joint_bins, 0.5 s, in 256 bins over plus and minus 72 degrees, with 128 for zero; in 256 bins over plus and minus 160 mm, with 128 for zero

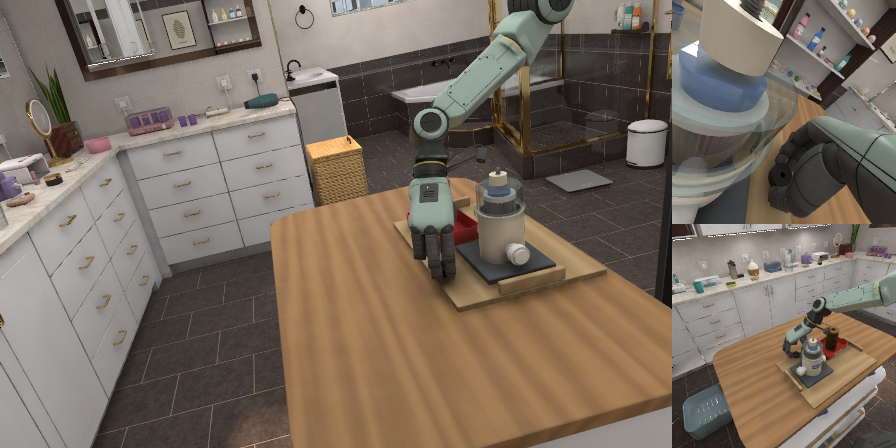R joints -32 34 28 41 -45 -76, 534 413 814, 0 0 -100, 13 99 0, 32, tips 20 30 149, 31 82 150, 8 81 150, -13 48 79. Torso joints 837. Camera 532 1219 1271, 22 -90 -39, -97 -16 -18

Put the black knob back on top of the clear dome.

128 125 136 125 124 132 35 129 135 126 127 124 127 128 124 127 128 128 123 128
